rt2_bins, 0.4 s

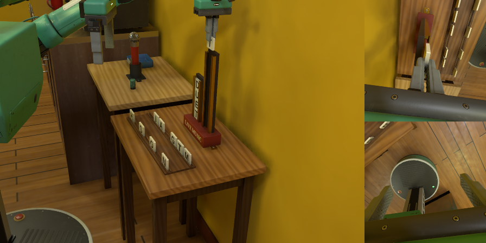R 457 -210 447, 0 0 -100, 0 -100 0, 110. L 718 156 387, -1 0 -100, -92 -40 1, 5. Base. Camera 671 -1078 725, -3 88 -47, 100 4 2

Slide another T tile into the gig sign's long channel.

0 128 128 128 128 128 128 0 129 128 128 128 128 128 255 128 128 128
